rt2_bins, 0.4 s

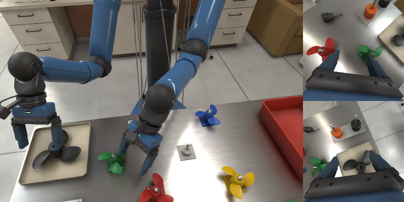R 576 -467 143, 51 -10 -86, -19 -98 0, 94. L 640 -208 83, 35 -43 -84, -78 -63 0, 84. Camera 883 -177 631, -65 8 -75, 14 99 -1

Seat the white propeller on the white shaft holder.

0 128 128 128 128 128 128 0 119 128 134 128 128 128 28
